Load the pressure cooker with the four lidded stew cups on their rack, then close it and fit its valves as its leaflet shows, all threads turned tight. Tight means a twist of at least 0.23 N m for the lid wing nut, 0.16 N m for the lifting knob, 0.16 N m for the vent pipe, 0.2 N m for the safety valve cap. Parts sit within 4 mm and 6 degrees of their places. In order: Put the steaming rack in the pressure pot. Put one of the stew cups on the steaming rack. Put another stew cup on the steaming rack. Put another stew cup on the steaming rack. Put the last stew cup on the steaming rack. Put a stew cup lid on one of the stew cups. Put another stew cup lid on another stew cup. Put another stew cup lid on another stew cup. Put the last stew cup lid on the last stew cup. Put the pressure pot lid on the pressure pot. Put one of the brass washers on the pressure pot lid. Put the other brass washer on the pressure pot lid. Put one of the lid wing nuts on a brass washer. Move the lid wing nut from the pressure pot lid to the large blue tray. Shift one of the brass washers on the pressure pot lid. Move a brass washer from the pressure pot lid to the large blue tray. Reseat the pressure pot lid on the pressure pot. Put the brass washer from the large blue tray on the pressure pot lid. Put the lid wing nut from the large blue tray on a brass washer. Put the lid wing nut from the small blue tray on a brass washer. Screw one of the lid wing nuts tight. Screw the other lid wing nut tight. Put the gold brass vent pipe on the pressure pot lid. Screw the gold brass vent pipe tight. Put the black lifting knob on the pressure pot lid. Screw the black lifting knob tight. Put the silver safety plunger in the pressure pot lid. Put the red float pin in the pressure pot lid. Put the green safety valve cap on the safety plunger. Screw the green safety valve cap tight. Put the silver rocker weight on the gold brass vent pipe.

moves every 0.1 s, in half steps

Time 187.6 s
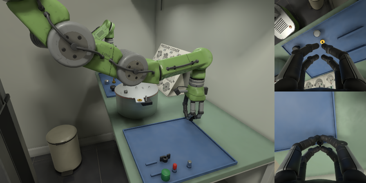C524 R560600411499600500486500599000t518493645i518508646m482507646r482492646e493533372 L452578544500600500518500598005t519510647i518489647m482489647r482511646e419535476

R459456546499508498500
R443444561500510500500
R434432574500512500500
R427428583500514500500
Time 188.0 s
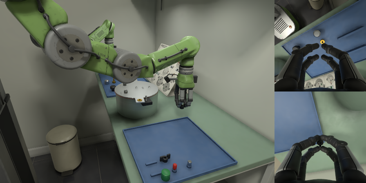C524 R550589423501600500493500600000t518493645i518508646m482507646r482492646e488533377 L452578544500600500518500598005t519510647i518489647m482489647r482511646e419535476

R422426588501516502500
R421428590501516502500
R420440593501516502500
R415456597498518501500
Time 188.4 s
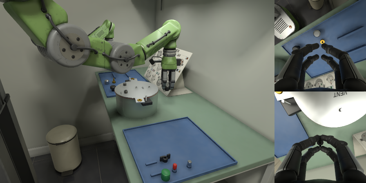C524 R535576442501600500504500600000t518493645i518508646m482507646r482492646e482528387 L452578544500600500518500598005t519510647i518489647m482489647r482511646e419535476

R412470600498518501500
R411482601501518502500
R411492601503518501500
R411494601503518501500
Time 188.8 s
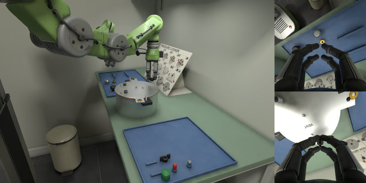C524 R520572461500600499515501599000t518493645i518508646m482507646r482492645e477522400 L452578544500600500518500598005t519510647i518489647m482489647r482511646e419535476

R417498592502516499500
R429500578502514499500
R449506554503510501500
R470506532504506500500
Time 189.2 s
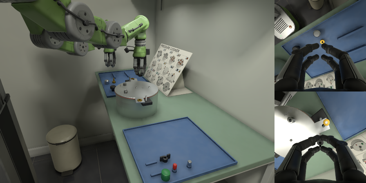C524 R503572481500600498527502596000t518493645i518508646m482507646r482492645e471513411 L452578544500600500518500598005t519510647i518489647m482489647r482511646e419535476

R486506513
R494500502
Ri500460469r500539471
R498498496
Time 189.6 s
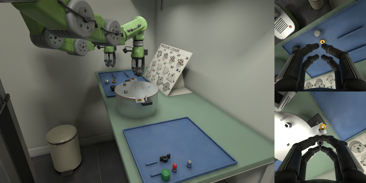C524 R502573483500600500528500596000t518493645i518508646m482507646r482492645e471512412 L452578544500600500518500598005t519510647i518489647m482489647r482511646e419535476

hold
R498498496
hold
hold
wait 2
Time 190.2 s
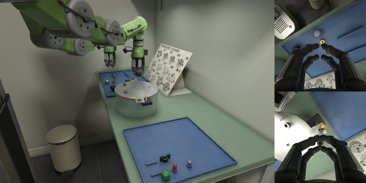C524 R502573484500600500528500596000t518493645i518508646m482507646r482492645e471512412 L452578544500600500518500598005t519510647i518489647m482489647r482511646e419535476

hold
R499498494
hold
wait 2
R494498496
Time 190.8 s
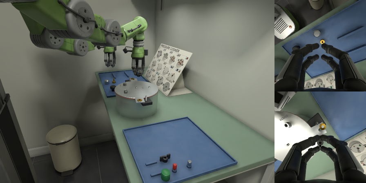C524 R502574483500600500528500596000t518493645i518508646m482507646r482492645e471513412 L452578544500600500518500598005t519510647i518489647m482489647r482511646e419535476

R488498497
R480498500
R474498500
R470498502
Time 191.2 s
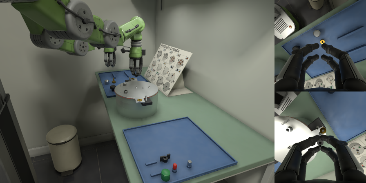C524 R498574484500600500528500596000t518493645i518508646m482507646r482492645e469514412 L452578544500600500518500598005t519510647i518489647m482489647r482511646e419535476

R472500501
R478500501
R485500500
R492502497
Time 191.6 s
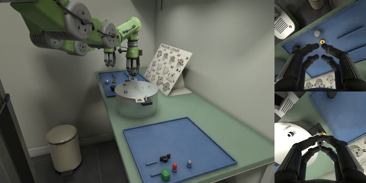C524 R494574485500600500528500596000t518493645i518508646m482507646r482492645e467515413 L452578544500600500518500598005t519510647i518489647m482489647r482511646e419535476

R496504495
R498508494
R498510496
R498510496
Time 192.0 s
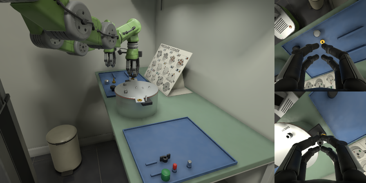C524 R494576485500600500528500596000t518493645i518508646m482507646r482492645e467515413 L452578544500600500518500598005t519510647i518489647m482489647r482511646e419535476

R500508496
R500504496
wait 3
Rt500522487i500467478m500468479r500531480
R498498494t500508497i500488495m500488495r500512495
